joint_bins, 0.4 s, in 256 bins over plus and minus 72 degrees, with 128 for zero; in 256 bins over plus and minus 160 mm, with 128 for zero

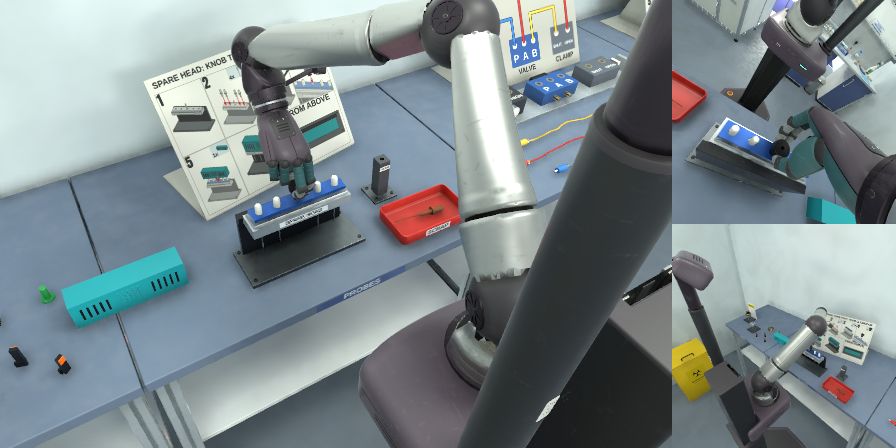R joints 17 53 49 72 -19 102 -147, 499 81 1029, 0 0 -100, -100 5 0, 21, tips 15 29 124, 24 64 126, 6 64 125, -10 40 59, -21 40 54. Torso joints 727. Base. Camera -160 380 1657, 61 -35 -71, -49 -87 1

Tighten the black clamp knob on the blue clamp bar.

149 113 123 152 163 82 178 15 129 133 125 128 125 127 128 126 127 128 129 126 128 129 126 128 128 128 128
